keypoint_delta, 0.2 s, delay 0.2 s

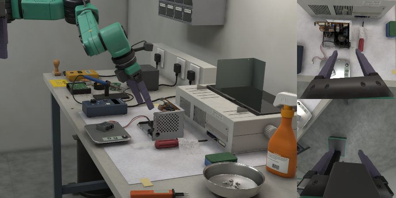R -370 222 1067, 0 100 0, -41 0 -91, 80. L 1 402 1324, 40 90 19, 47 -2 -88, 60. Camera 1327, 1 28 96, 100 -3 0

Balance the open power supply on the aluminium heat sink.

R500500500 L512511506543467515553465520
